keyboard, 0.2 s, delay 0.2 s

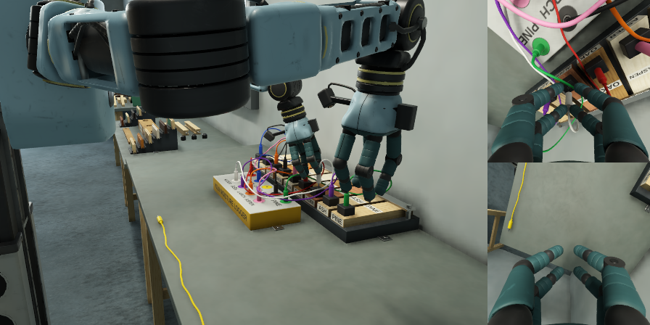R 169 191 558, -6 100 6, 71 0 71, 14, tips 19 -15 131, 19 15 131, -19 15 131, -19 -15 131. L 166 300 997, 30 95 -11, 34 0 94, 14, tips 19 15 131, 19 -15 131, -19 -9 130, -19 9 130. Base. Camera 419, 0 27 96, 100 2 0

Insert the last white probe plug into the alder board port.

L> f2 x1
